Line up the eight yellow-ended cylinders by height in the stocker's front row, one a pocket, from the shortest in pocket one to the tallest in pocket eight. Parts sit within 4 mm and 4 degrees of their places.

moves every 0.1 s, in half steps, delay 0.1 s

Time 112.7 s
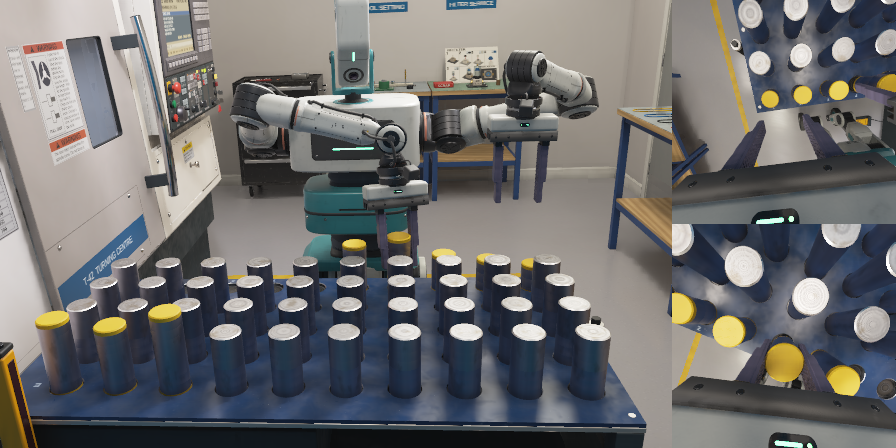C519 R530633549504599483402501481050e456549576 L591598554500600500400499507070e637554609

R499514502
R499506502e504500499
Re506496502
hold
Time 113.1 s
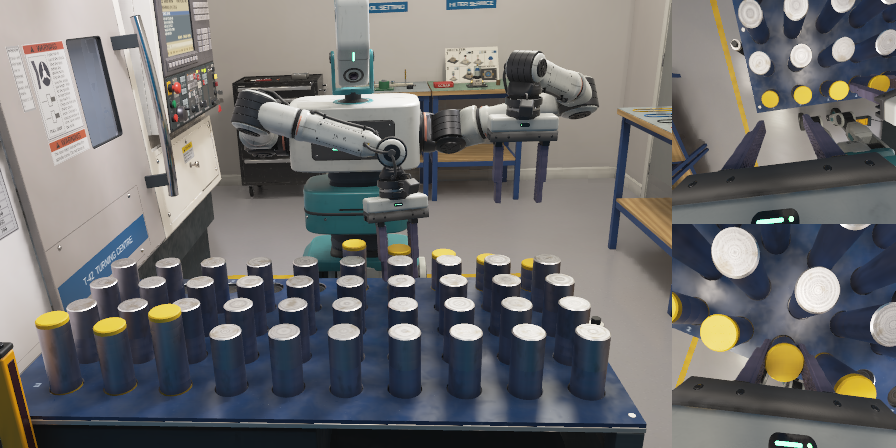C519 R530637550504599483402501481050e457550576 L591598554500600500400500507070e637554609

hold
hold
R499502502500500500520
R499500502
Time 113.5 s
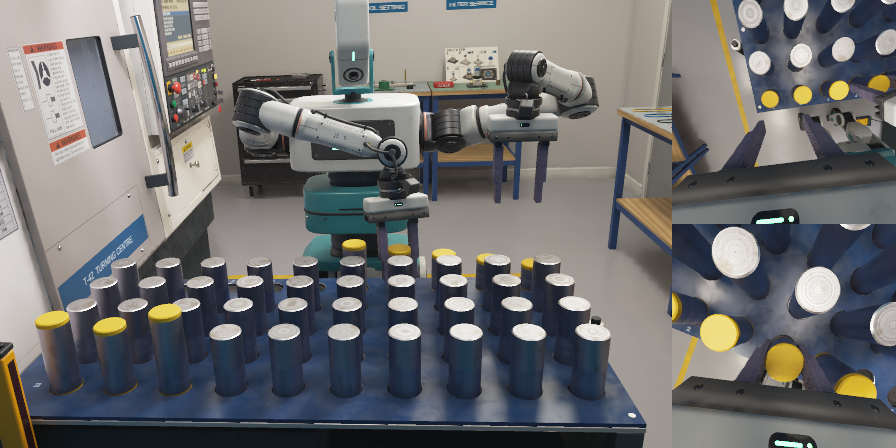C519 R530637550504598483402500481050e457550576 L591598554500600500400500507070e637554609

hold
R500500500
hold
R499498502
